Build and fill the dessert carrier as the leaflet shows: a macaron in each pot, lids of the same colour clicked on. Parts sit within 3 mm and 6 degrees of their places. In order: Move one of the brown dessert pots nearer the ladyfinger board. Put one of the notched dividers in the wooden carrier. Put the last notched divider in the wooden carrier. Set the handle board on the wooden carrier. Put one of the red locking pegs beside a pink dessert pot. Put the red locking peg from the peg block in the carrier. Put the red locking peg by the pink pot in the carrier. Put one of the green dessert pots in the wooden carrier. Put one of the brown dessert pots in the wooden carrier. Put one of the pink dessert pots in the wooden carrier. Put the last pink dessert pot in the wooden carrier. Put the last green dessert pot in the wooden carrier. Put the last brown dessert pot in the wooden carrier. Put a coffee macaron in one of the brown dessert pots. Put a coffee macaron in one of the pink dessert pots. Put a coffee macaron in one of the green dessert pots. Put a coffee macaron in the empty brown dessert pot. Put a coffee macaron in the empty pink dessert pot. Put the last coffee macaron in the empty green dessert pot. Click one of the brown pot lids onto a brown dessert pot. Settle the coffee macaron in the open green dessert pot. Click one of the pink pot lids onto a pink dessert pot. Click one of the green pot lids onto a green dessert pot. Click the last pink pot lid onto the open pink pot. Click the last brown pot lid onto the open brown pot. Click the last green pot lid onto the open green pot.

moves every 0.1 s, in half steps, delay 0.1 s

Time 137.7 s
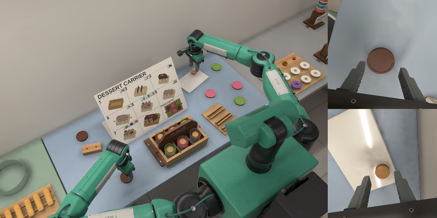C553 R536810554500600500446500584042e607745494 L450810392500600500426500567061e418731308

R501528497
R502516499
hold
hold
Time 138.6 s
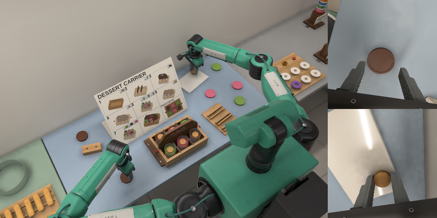C553 R536815554500600500446500584029e606747494 L450810392500600500426500567061e418731308

R502486499
R502466499
R502440499
R501414497
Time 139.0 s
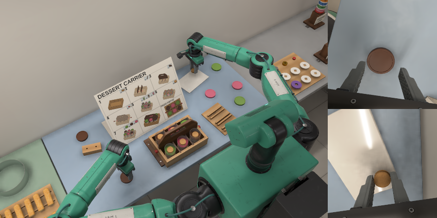C553 R536807554500600500446500584029e607744494 L450810392500600500426500567061e418731308

R501398491500506500500
R499392481500516500500
R498404468500524500500
R495422452500528500500
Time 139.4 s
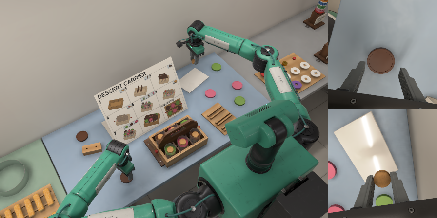C553 R535785549500600500457500590029e611733495 L450810392500600500426500567061e418731308

R492442432500532500500
R488462414500538500500
R487480399500544500500
R484496388500550500500
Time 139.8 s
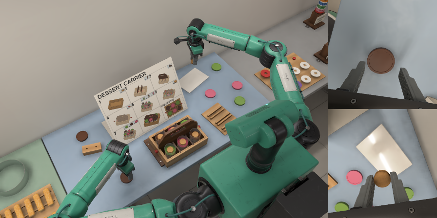C553 R532779533500600501481499598029e618729495 L450810392500600500426500567061e418731308

R482506382500556500500
R483510379498558501500
R482510378498560501500e502492499
R483510379498560501500e491492499
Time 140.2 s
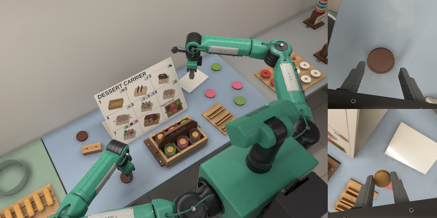C553 R528780507500600501524499597029e621728495 L450810392500600500426500567061e418731308

R483510379500558500500
R481512380500556500500
R481512380498552501500
R484514381498550501500
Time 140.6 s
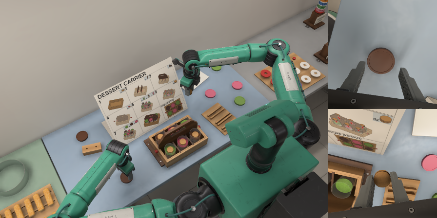C553 R524783478500600501565500576029e616727495 L450810392500600500426500567061e418731308

R483520386498544501500
R484526392500538500500
R488536412500530500500
R493544440498520501500e466518497
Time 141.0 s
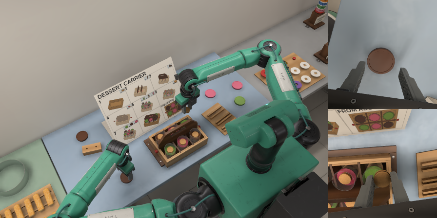C553 R520790458500600501582500557029e607728494 L450810392500600500426500567061e418731308

R499546466498512501500e480516498
R501538487e489520500
R503524497e496518502
hold
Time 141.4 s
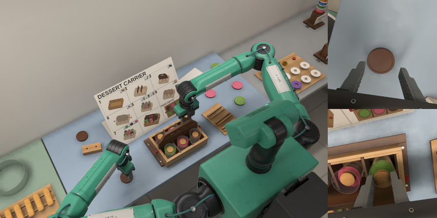C553 R520797455500600500584500554029e604731494 L450810392500600500426500567061e418730308

hold
R502500499
hold
hold
L506518498500500500512
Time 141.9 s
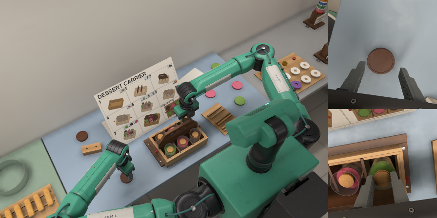C553 R520798455500600500584500554029e604732494 L450810392500600500426500567061e418730308

R503498501497500499500 L507536497
L506542498
L504536500
L502518499
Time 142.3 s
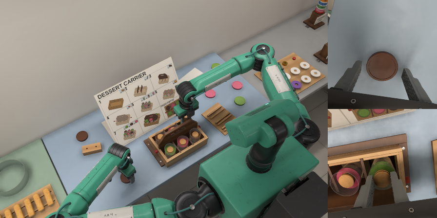C553 R520798455500600499584500554029e604732494 L451819392500600500426500567073e418733311

L502504499
hold
hold
R502498499500500500509 L502498499500500500475
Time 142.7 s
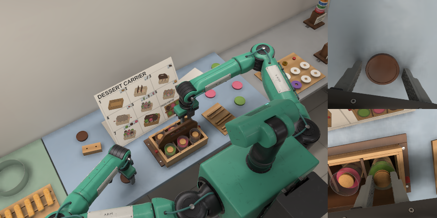C553 R520798455500600499584500554029e604732494 L451820392500600500426500567073e418733311

hold
hold
hold
R502496499 L503494501
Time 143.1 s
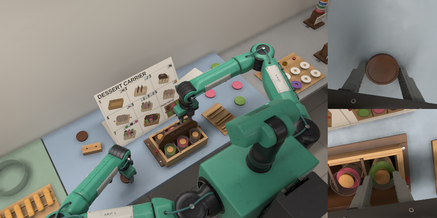C553 R520798455500600499584500554038e604732494 L451820392500600500426500567058e418733311

R503480501 L503478503
R506462504 L507460508500498500500
R516460517 L516446528499492503500
R526470537 L528438551495484504500
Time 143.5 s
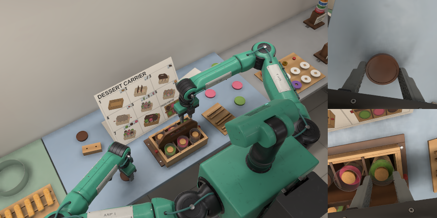C553 R521792457500600499584500554038e606729494 L452813394500600500424500565058e418731313

R542488565 L539440575492472506500e495456610
R554506584e574506506 L545448588490464506500e502456631
R561520596 L547452593489460505500e514458639
R562526598 L550456594489456505500
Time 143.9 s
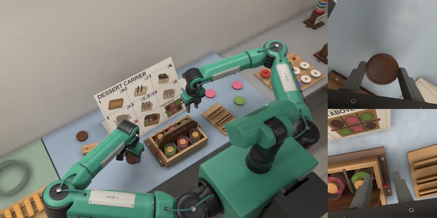C553 R531792474500600499584501554038e621730495 L460801412497600492411500545058e418722339

R564534599 L550460594487454505500
R564534599 L550460594488454503500
R564536599503500501500 L552462591488456503500
R564536597e553514493 L556464585490462502500e550480607
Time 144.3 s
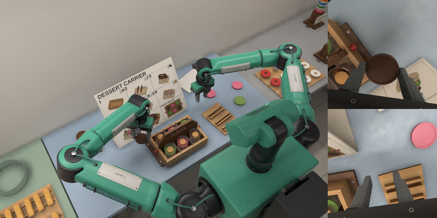C553 R546801498500600499584501554038e637735494 L472792435498598480400500508058e426716366

R558536589 L556474563492472501500e546484585
R550532579 L555486538496480500500e536492561
R537528558 L552500507497486499500
R523522536 L550510484499492498500
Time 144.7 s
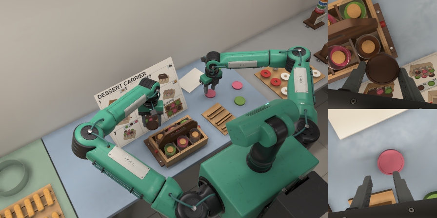C553 R556808514499600500584501554038e645738493 L484790442501597476400500494058e434713379

R511512515 L540516471
R503502503 L528514469
L512508478
L504502490
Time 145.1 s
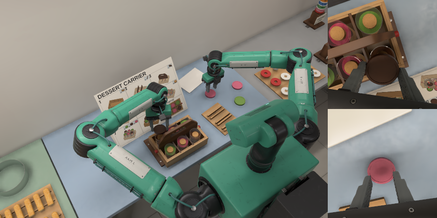C553 R557809515500600500584500554038e646738492 L489793437502597476400500494058e434714379

hold
R499498498
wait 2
R498498496 L498500496
R496498495 L497500497
hold
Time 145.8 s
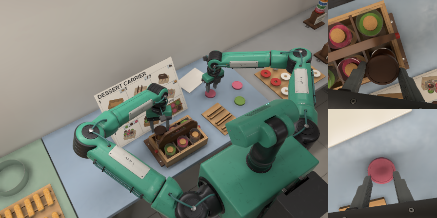C553 R557810515500600500584500554038e646739492 L489793437502597476400500494058e434714379

hold
hold
L500508494
L501518491
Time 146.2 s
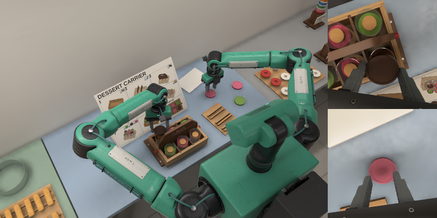C553 R556810515500600500584500554038e646739493 L489794437502597476400500494058e433715379

L501522491
L500518494
L499510492
L500504489
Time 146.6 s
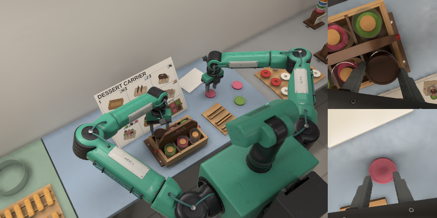C553 R556810515500600500584500554038e646739493 L489798436502597476400500494058e433717379

L502500488
L501500491
L500502494512500502500
L500504496525498503500
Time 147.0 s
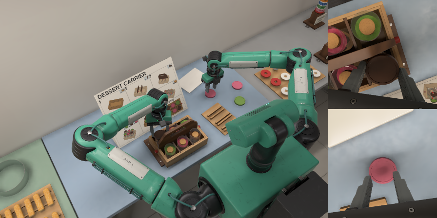C553 R556810515500600500584500554038e646739493 L489799434501598482400500494058e432717377

L500504496533500502500
L498506496531500502500
L499510498520500501500
L500514500
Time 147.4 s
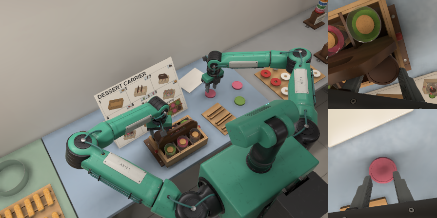C553 R556809515500600500584500554038e646739493 L489800434500600500400500493058e428717370

L500516500
L500520500
hold
L500516500
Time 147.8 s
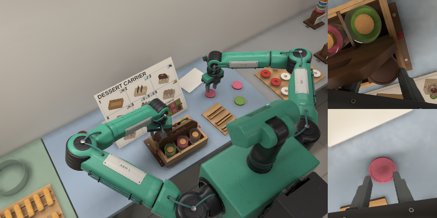C553 R556809515500600500584500554038e645739493 L489801434500600500400500494058e428717370

L499504498e504496505
L499488498
L499476498
L501468497
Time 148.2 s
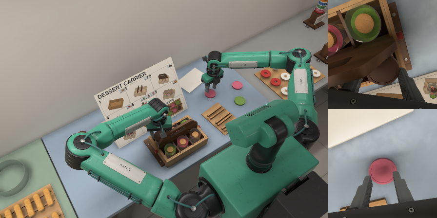C553 R556810515500600500584500554038e645739493 L489798435501600500400501493058e428715370

L503476497
hold
hold
hold
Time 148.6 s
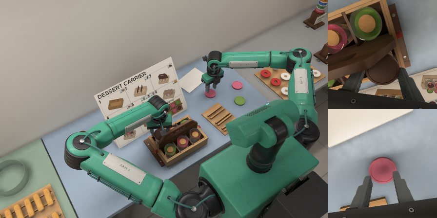C553 R556810515500600500584500554038e646739493 L489796434500600500400500494058e428714369

L499498498
L499500498
L501510497
L501518497
L501520497502500499500
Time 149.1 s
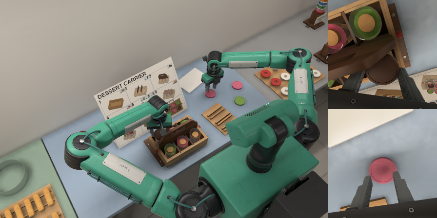C553 R556810515500600500584500554038e646739493 L489798434500600500400500494058e428715370

L501514497
L501508497
hold
hold
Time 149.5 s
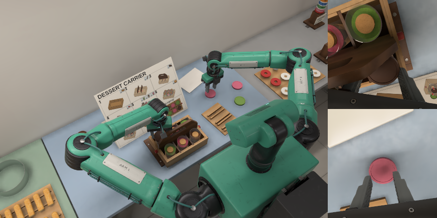C553 R556810515500600500584500554038e646739493 L489801434501600501400501494058e428717370

R499498498500500500535 L501498497500500500510
L501498497500500500504
hold
hold
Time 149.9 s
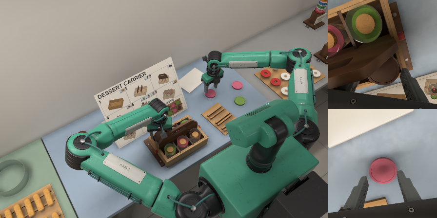C553 R556810515500600500584500554073e645739493 L489801434501600500400501493062e428717370

R501502497 L501496497
R501518497 L502480499
R501534497 L503466503
R501538497 L515466511500496500500
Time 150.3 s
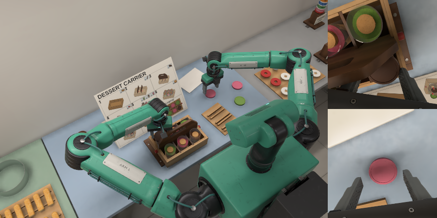C553 R556814515500600500584500554073e645740493 L490797435501600501400501493062e428715370

R501532497 L531474524500490500500
R501518497 L551480544500476500500e538484562
L566486560500462500500e552484578
L577492566498452501500e565490590
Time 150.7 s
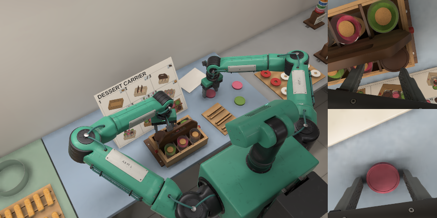C553 R556818515500600500584500554073e645742493 L500793444500600500403500476062e436711381

L582498562497450499500e567496585
L577502544499458498500
L566504523502470499500
L548506500502484499500
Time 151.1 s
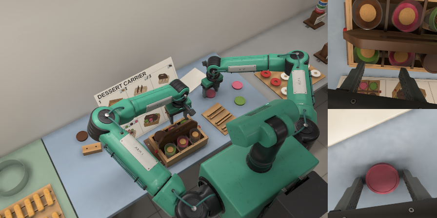C553 R556818515500600500584500554073e645742493 L514793454500600499414500449062e449710396

L531506485
L514504486
L504500494
hold
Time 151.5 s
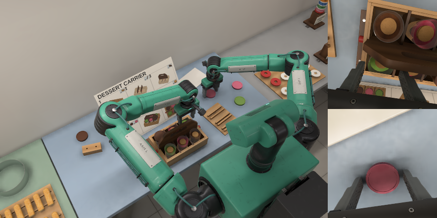C553 R556818515500600500584500554073e645742493 L520795453501600500416500446062e450710398

hold
L501498497500500500460
L501498497500500500460
L498498496500500500460
L498500496500500500468
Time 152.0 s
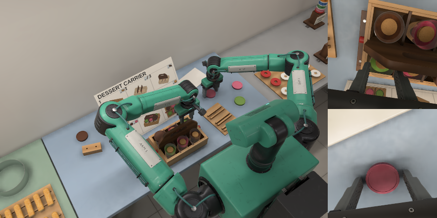C553 R556818515500600500584500554073e645742493 L520795453501600499416500446021e451710398

hold
L499498498
L499502498
L499518498
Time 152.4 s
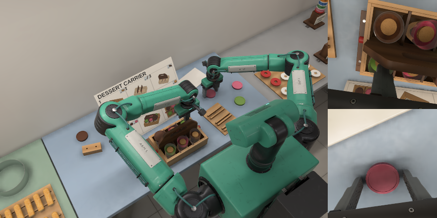C553 R556818515500600500584500554073e645742493 L520795453501600499416500446000e451711398

L499532498501500502500
L499532498
L499524498
L498512501
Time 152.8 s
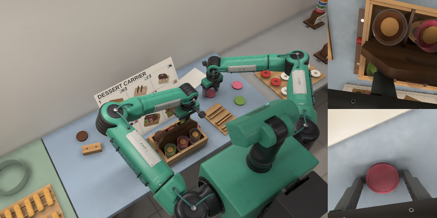C553 R556818515500600500584500554073e645742493 L520801453500600499416499446000e451714400

hold
L497502503
L497502503
L497502503
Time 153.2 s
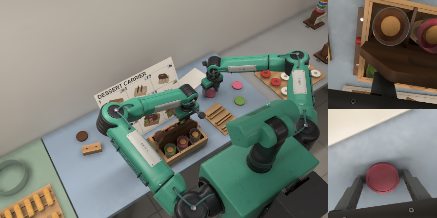C553 R556818515500600500584500554073e645742493 L520801454500600499416499446000e451714400

L499502503
L498502501
L497500499
L499490498
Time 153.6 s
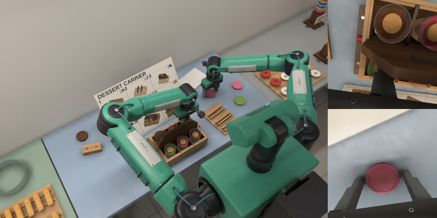C553 R556818515500600500584500554073e645742493 L520801454500600499416499446000e451714400

L499478498
L499466498
L498464496
L500476496
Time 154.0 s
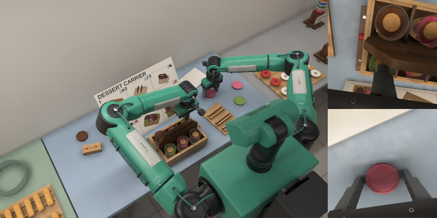C553 R556818515500600500584500554073e645742493 L519796454500600500416500446000e451711399

hold
hold
R499498498500500500475 L499500498500500500540
L499500498500500500540
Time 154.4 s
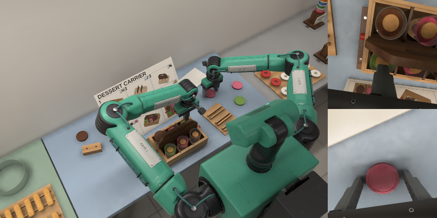C553 R556818515500600500584500554064e645742493 L520795454500600499416500446010e451711399

L499498498500500500540
L499498498500500500540
L498498496500500500523
hold
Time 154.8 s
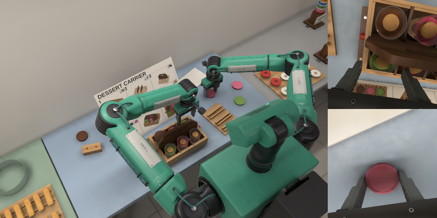C553 R556818515500600500584501554058e645742493 L519795454500600499416499446073e451711399

hold
R498486494 L499484498
R494466492 L498464496
R484450476499502498500 L492440490500504500500
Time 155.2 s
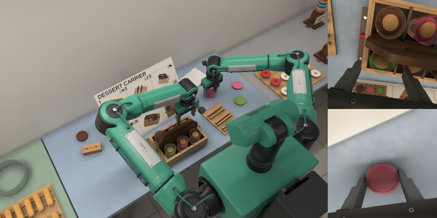C553 R556815514499600500584501554058e645741493 L519791454500600499416499446073e451709398

R468442455498508496500 L482420483500510500500
R449442434496512495500e454474510 L464414476500518500500e475462456
R436448418492516497500e439474510 L450424467500526500500
R430454408491520495500 L430440455500534500500
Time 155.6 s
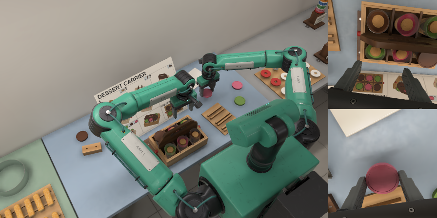C553 R546804502502600497588500547058e637736494 L512775450500600499410499457073e446702389

R428460404490522496500 L413458445500540500500
R427464402490524496500 L401474439500546500500
R427466402488526496500 L398488436500552500500
R428466404488524496500 L395494435501556502500e440528397
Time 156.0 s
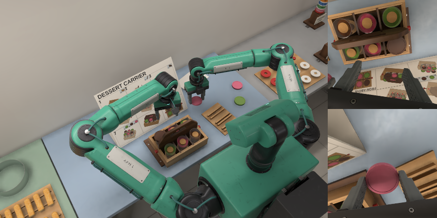C553 R530796481504599488595500530058e621733495 L492769438500600500401500490073e431705369

R428466404488524496500 L393494434501560502500e450528393
R428466404488522498500 L392494438498564501500e457532396
R428470404488522498500 L392494447498566501500e465538404
R434478413491518499500 L389494461501566502500e475536417
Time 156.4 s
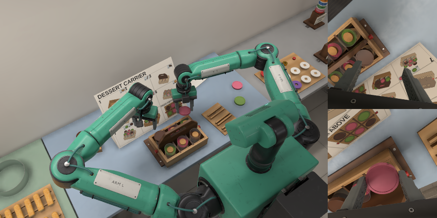C553 R514789461503598479599499514058e603731493 L469768425500600500407500536073e421711345

R442490422494512500500 L387494477501566502500e483530433
R457506442496508500500 L384494496499566503500e490526459
R476520467 L385494515499566503500e493522483
R492520486498502501500 L389494530501568502500e498512505
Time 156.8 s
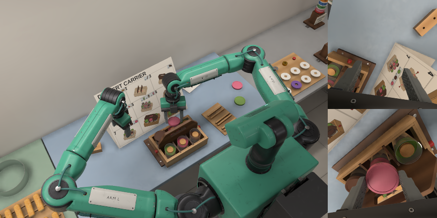C553 R504791448503597476600499507058e591732490 L440767424500600500439500580073e419717334

L392492542501568502500
L391492551501566502500
L393492555501564502500
L393496555502562504500
